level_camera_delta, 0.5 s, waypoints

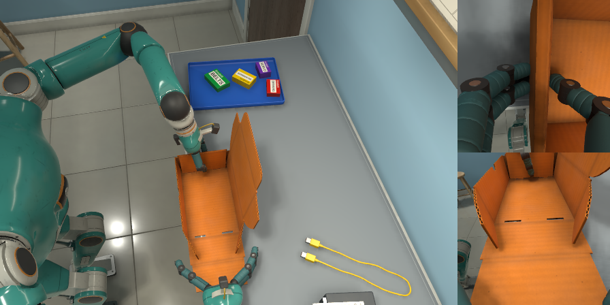R -16 954 333, -14 26 96, 99 -1 14, 126, tips 0 -95 132, 12 94 134, -12 94 134. L -62 965 618, 25 97 -6, 13 -9 -99, 18, tips 0 24 145, 12 -10 147, -12 -10 146. Base. Camera 991, 1 83 56, 100 -1 0

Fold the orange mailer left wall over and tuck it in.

R488503577500497500500t500509506i500484510m500478512 L500500500500500500485t500494498i500508497m500505498 B500500500
